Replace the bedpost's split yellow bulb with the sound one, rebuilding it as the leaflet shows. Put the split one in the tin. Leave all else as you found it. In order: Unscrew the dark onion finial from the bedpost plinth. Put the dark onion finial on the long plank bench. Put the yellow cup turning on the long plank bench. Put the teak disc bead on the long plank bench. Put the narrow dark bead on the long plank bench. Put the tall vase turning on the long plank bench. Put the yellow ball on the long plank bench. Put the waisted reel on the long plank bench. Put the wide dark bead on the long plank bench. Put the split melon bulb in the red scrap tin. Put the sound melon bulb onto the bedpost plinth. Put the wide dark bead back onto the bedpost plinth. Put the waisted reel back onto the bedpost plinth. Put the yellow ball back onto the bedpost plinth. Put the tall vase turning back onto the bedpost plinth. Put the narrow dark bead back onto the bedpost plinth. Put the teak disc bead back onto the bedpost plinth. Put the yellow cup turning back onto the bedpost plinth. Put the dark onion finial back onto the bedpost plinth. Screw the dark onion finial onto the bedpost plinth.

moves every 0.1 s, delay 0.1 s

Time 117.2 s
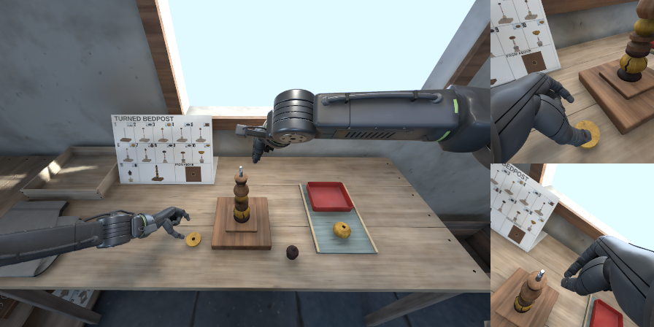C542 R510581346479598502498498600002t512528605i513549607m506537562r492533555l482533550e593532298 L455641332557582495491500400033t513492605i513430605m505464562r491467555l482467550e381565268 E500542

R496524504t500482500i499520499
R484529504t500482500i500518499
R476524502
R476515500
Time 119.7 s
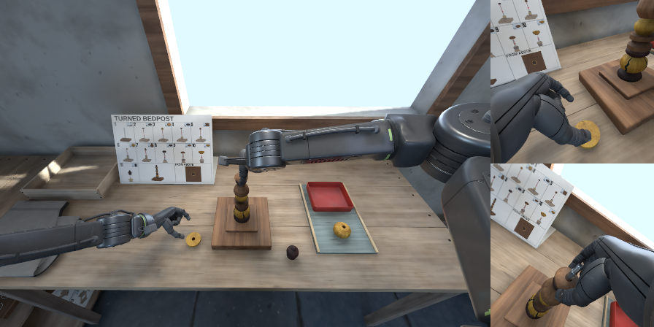C542 R501599348479598502498498600022t513514604i512560605m506537558r492534552l482533547e583541305 L455640332557582495491500400033t513492605i513429605m505464562r491466556l482467551e381565268 E500542

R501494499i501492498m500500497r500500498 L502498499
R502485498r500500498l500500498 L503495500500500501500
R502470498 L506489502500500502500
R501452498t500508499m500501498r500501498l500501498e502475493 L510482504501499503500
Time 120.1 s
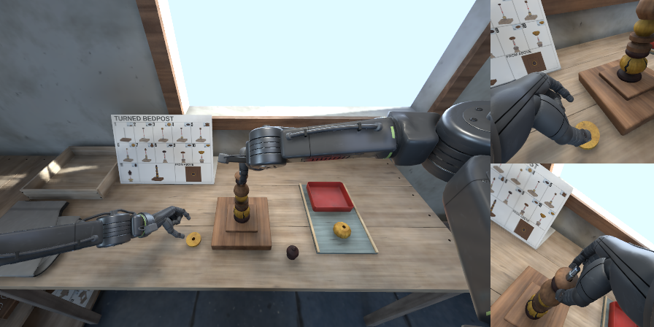C542 R501595348479598502498498600019t512515604i513557604m506537556r492534550l482533545e584539304 L455639332557582495491500400033t513492605i513429605m505464562r491466556l482467551e381564268 E500542

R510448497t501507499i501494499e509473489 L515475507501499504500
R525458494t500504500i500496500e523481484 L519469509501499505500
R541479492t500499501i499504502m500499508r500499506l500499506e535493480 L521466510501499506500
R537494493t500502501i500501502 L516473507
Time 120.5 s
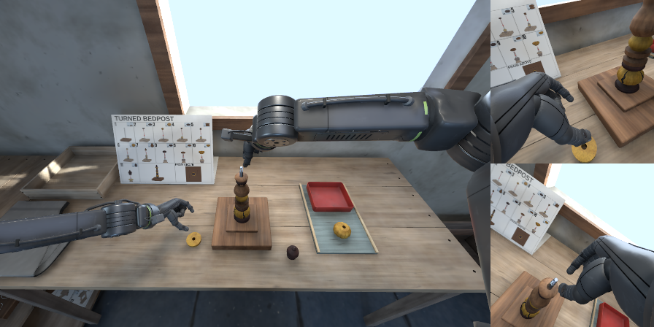C542 R507581346479598502498497600009t513522604i513552604m506537556r492534550l482534545e590532300 L461630335552585496492501400033t513492605i513429605m505464562r491466556l482467551e383560272 E500542

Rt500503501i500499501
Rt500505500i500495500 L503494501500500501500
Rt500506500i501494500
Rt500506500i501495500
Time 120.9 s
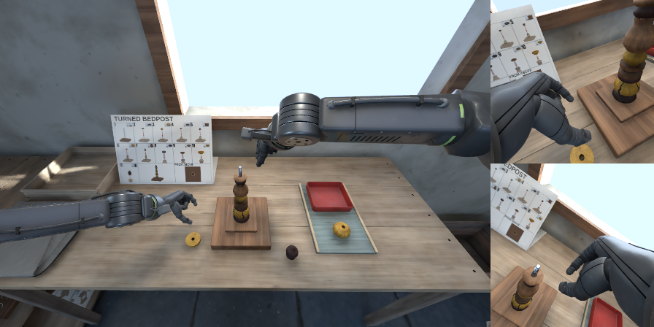C542 R512582345479598502498498600004t513526605i513550606m506536562r492533555l482533550e594533297 L462627336550586497492501400033t513492605i513429605m505464562r491466556l482467551e383558274 E500542

Ri501494500
Rt499505500i500494500
R503501499t500497500i499504500
R505507502t500490500i499513500
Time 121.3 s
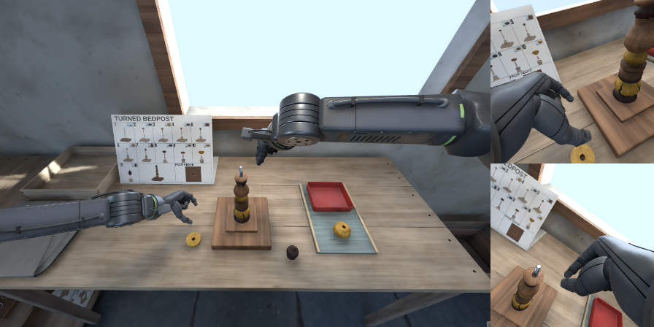C542 R512582345479598502498498600000t512531605i514544606m506536562r492533555l482533550e594533297 L462627336550586497492501400033t513492605i513429605m505464562r491466556l482467551e383558274 E500542

R503514504t500484500i499519500
R489522505t500482500i499520499
R475524504t500483500i500518499
R470520502
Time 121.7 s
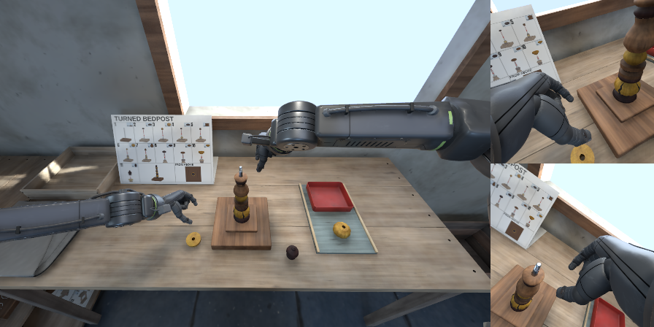C542 R510588347479598501498498600028t513511605i512567606m506536562r492533555l482533550e591536300 L462627336550586497492501400033t513492605i513429605m505464562r491466556l482467551e383558274 E500542

R474512500
R484506499
hold
hold
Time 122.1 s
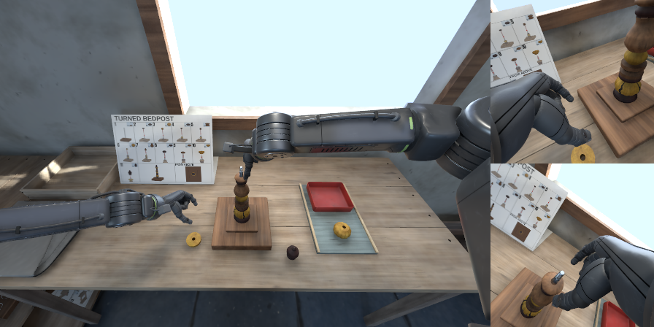C542 R503591348479598502498498600037t513505605i513573605m506536562r492533555l482533550e586538303 L462627336550586497492501400033t513492605i513429605m505464562r491466556l482467551e383558274 E500542

hold
hold
R497510499i500499500e495503503
R494519499t500504500i500495500e492507505
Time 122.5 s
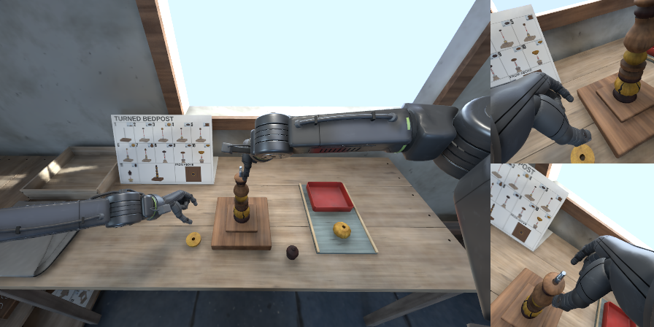C542 R503592348479598502498498600037t513505605i513573605m506536562r492533555l482533550e585538303 L462627336550586497492501400033t513492605i513429605m505464562r491466556l482467551e383558274 E500542

R493524499
R495521499i500496500
R498513499t500503500i500495500
Rt500503500i500495500
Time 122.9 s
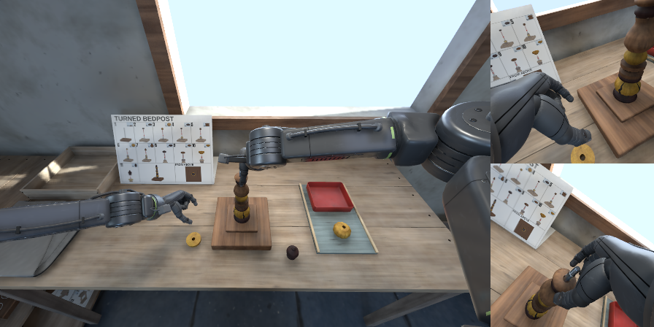C542 R501599348479598502498498600029t513510605i513566606m506536562r492533555l482533550e583541305 L462627336550586497492501400033t513492605i513429605m505464562r491466556l482467551e383558274 E500542

Rt500503500i500495500
Rt500504500i500495500
Rt500504500i500495500
Rt500505500i500495500
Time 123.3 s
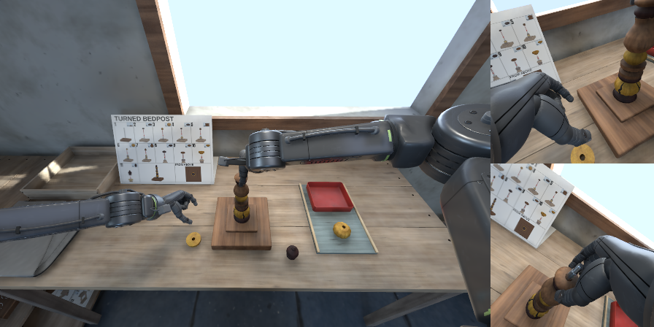C542 R501599348479598502498498600023t513513605i513560606m506536562r492533555l482533550e583542305 L462627336550586497492501400033t513492605i513429605m505464562r491466556l482467551e383558274 E500542

Rt500502499i500497499
Rt500507499i500493499m500500498r500501499l501500498
Rt500508499i501492498m500500497r500500497
Rt500509499i501492498
Ri501492498m500500497l500500498
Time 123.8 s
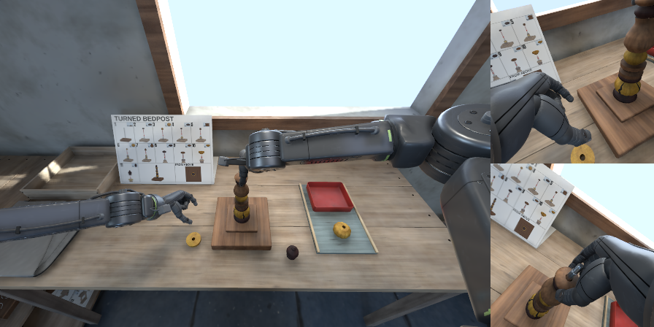C542 R501599348479598502498498600022t512514605i513559605m506536560r492533553l483533548e583542305 L462627336550586497492501400033t513492605i513429605m505464562r491466556l482467551e383558274 E500542

Rm500500497r500500498l500500498
R501498499t501509499r500500498l500500498
R501495499m500500497r500500498l500500498
R501491499
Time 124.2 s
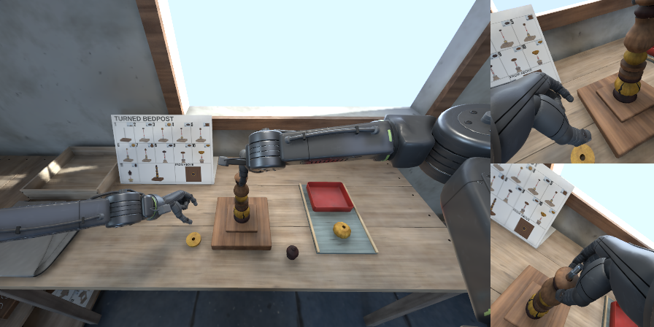C542 R501599348479598502498498600022t513514605i513559605m506537556r492533550l482533546e583541305 L462627336550586497492501400033t513492605i513429605m505464562r491466556l482467551e383558274 E500542

R501487499
R501484499m500501499r500501499l500501499
R501481499
R501478499
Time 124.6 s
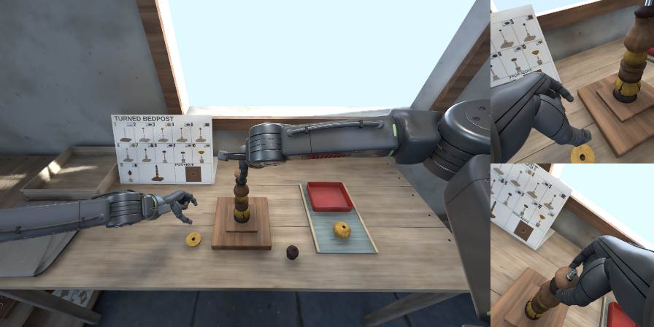C542 R501594348479598502498498600022t513514605i513559605m506537555r492534549l482534545e583539304 L462627336550586497492501400033t513492605i513429605m505464562r491466556l482467551e383558274 E500542

R501477499
R501475499r499501499l500501499e500485496
R501473498
R509473497
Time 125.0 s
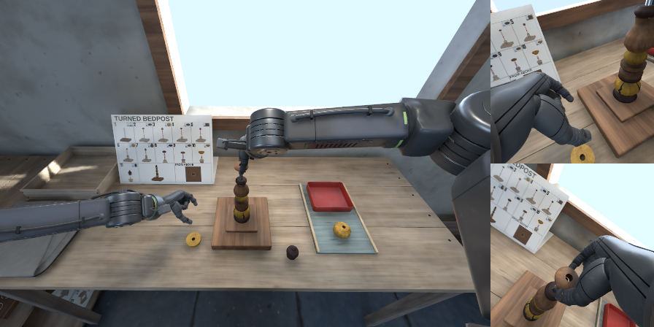C542 R501585348479598502498498600022t513514605i513559605m506537555r491535548l482535544e584535303 L462627336550586497492501400033t513492605i513429605m505464562r491466556l482467551e383558274 E500542

R524476495
R541489492 L502497499
R555506491499500500500 L504494500500500501500
R561523489499499500500e552517472 L508488503500500502500
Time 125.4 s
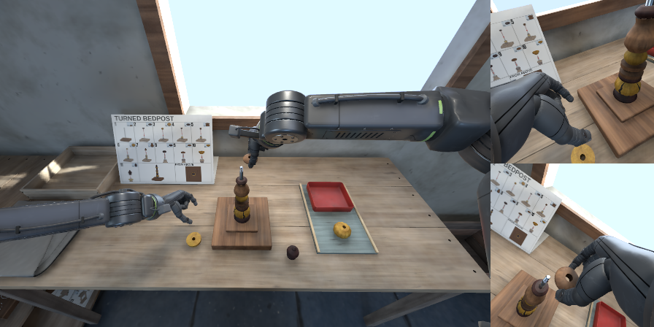C542 R511582346479598502498498600022t513514605i513559605m506538555r491535548l482535544e594534298 L463626336550586497492501400033t513492605i513429605m505464562r491466556l482467551e383558274 E500542

R561536489e550522470 L512480505501499504500
R556545490499499500500 L517472508501499505500
R550552491498499500500 L520466510501499506500
R543557492 L522462512501499506500
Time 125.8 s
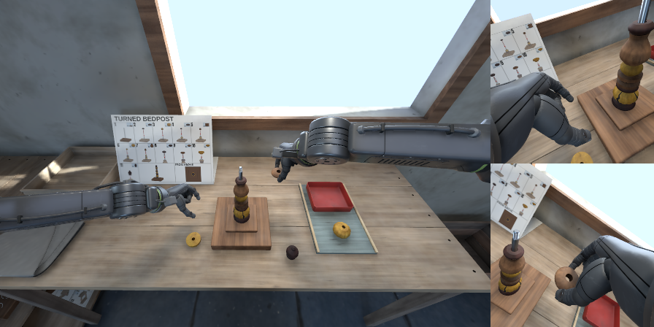C542 R530596343479598500496499600022t513514605i513559605m506538555r491535548l482535544e609542288 L467619339546589498493501400033t513492605i513429605m505464562r491466556l482467551e385554278 E500542

R535562493 L523460512501499506500
R527567494e512531490 L523459512501498507500e520474523
R519570495 L523459512501498507500e521471522
R512571497 L524460511501498508500
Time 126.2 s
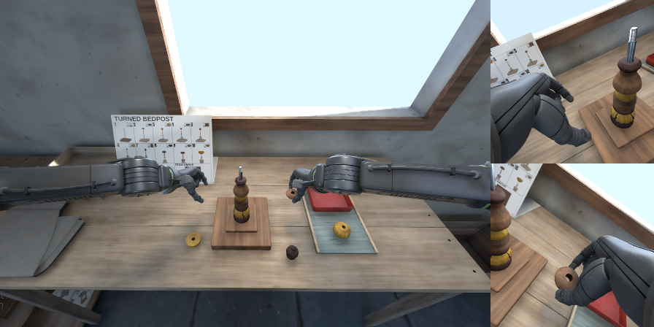C542 R540620341479598499496500600022t513514605i513559605m506538555r491535548l482535544e614553283 L475604344538592500495502400033t513492605i513429605m505464562r491466556l482467551e391546285 E500542

R506572497 L527463511501499508500
R502572498 L532468510501499507500
R500573498e486538509 L538476508501499505500
R499568499 L540485504
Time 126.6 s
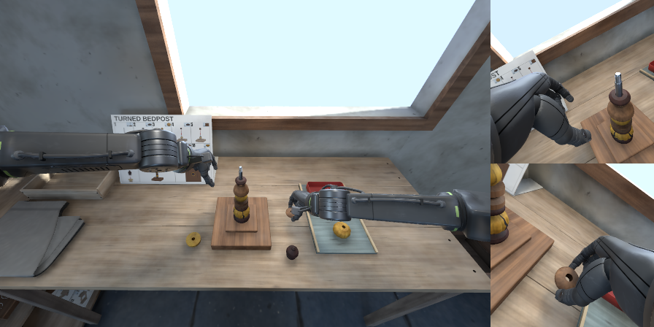C542 R541644341479598499496500600022t513514605i513559605m506538555r491535548l482535544e612566285 L486594347531595501496502400033t513492605i513429605m505464562r491466556l482467551e401538293 E500542

R499560499 L539494502
R499546499 L533500500e529497519
R499532499 L525502499e522498514
R499519499 L515502498
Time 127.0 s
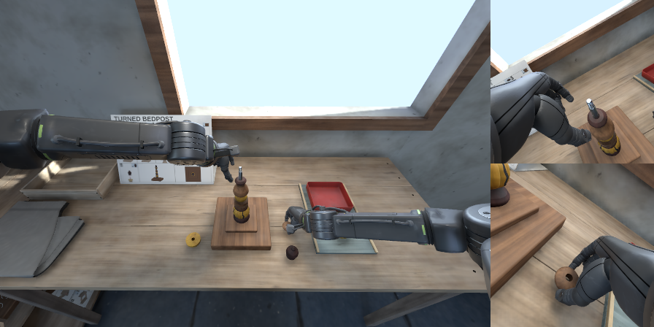C542 R541659341479598499496500600022t513514605i513559605m506538555r491535548l482535544e607575286 L495594348530595501497502400033t513492605i513429605m505464562r491466556l482467551e411536299 E500542

L507501498
hold
hold
hold
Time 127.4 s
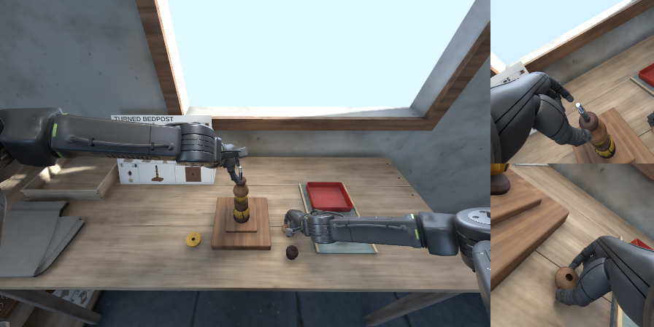C542 R541661341479598499496500600022t513514604i513559605m506538555r491535548l482535544e607577287 L497594348531595501497502400033t513492605i513429605m505464562r491466556l482467551e412536301 E500542

hold
hold
L499500500
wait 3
Rt500506499i501494499 L503510499t500498500i500503500
R500500499t500502500i500498500 L506519498t500495500i500506500
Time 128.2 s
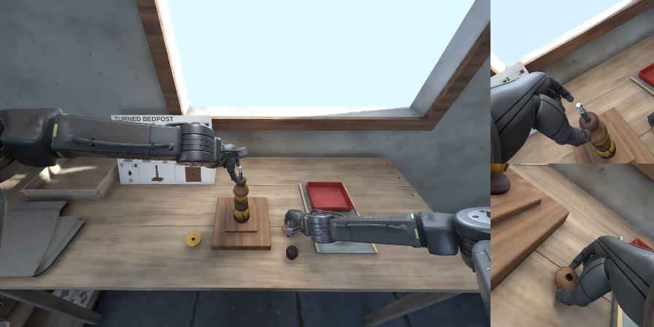C542 R541661341479598499496500600022t513514604i513559605m506538555r491535548l482535544e607577287 L498596348531595501497502400032t513491605i513431605m505464562r491466556l482467551e413537301 E500542

Rt500499500i500501500 L507524498
R500501499i500501500 L505521499t500496500i500505500
Rt500498500i500502500 L503513499t500496500i500505500
R499500499t500497500i500502500 Lt500496500
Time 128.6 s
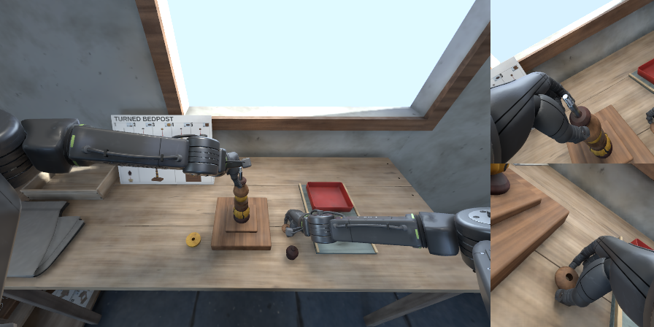C542 R541661341479598499496500600023t513513604i513562605m506538555r491535548l482535544e607577286 L499602348531595501497502400024t513487605i513437605m505464562r491466556l482467551e414541303 E500542

Rt500493500i500507500m500500501r500500501l500500501 Lt500496500i500505500
Rt500486500i500515500m500499504r500498502l500498502 Lt500496500i500504500m500500501
Rt500480499i501520499m500500505r500499505l500499502 Lt500498500i500502500
Rt500481498i501518498m500500505l501498503 Lt500496499i501503499m500499500r500500499l501500499
